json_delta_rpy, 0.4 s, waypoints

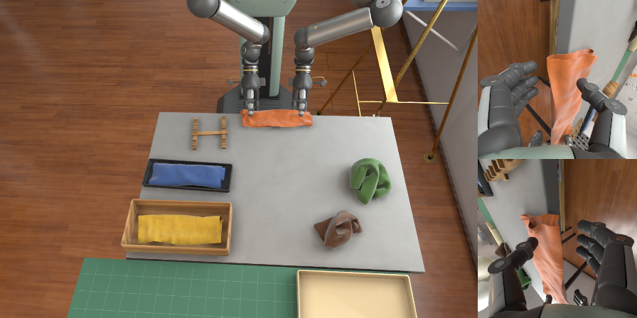R 492 -29 779, 71 3 -71, -71 0 -71, 60, tips 0 -40 145, 23 38 146, 0 38 147, -23 38 146. L 489 167 779, 72 -2 -70, 70 -1 72, 60, tips 0 40 145, 23 -38 146, 0 -38 146, -23 -38 147. Base. Camera 1421 11 1870, -54 -6 -84, -5 100 -4

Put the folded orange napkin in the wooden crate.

{"right": {"position": {"x": 20.7, "y": 0.0, "z": 2.7}, "thumb": {"thumb_x": 0.0, "thumb_y": 0.4, "thumb_z": 0.0}, "index": {"index_x": 0.0, "index_y": -1.0, "index_z": 0.0}, "middle": {"middle_x": 0.0, "middle_y": -0.4, "middle_z": 0.1}, "ring": {"ring_x": 0.0, "ring_y": -0.1, "ring_z": 0.1}}, "left": {"position": {"x": 19.7, "y": 1.4, "z": -0.9}, "rotation": {"roll": -0.1, "pitch": 0.0, "yaw": -0.2}, "grip": 0.49, "thumb": {"thumb_x": 0.0, "thumb_y": 0.9, "thumb_z": 0.0}, "index": {"index_x": 0.0, "index_y": -1.0, "index_z": 0.0}, "middle": {"middle_x": 0.0, "middle_y": -0.9, "middle_z": 0.0}, "ring": {"ring_x": 0.0, "ring_y": -1.0, "ring_z": 0.0}}, "base": {"forward": 0.3, "left": -0.1, "turn_left": 0.0}}
